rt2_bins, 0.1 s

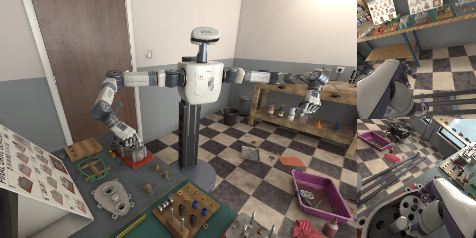R 371 -530 914, -13 14 -98, 66 75 2, 46, tips 15 5 125, 15 88 126, 6 45 63, -10 43 56, -22 42 51. L 533 380 1025, -19 -24 -95, -77 64 -1, 41, tips 15 -8 124, 15 -85 126, 7 -44 74, -10 -40 66, -22 -39 60. Base. Camera 1119 -567 1379, -85 32 -41, 35 94 1

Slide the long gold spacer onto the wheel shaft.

0 128 128 132 128 128 128 132 128 128 128 128 128 128 128 128 128 128 128 128 128 128 128 128 128 128 128 128 128 145 128 128 128 128 128 128 128 128 128 128 128 128 128 128 128 128 128 128
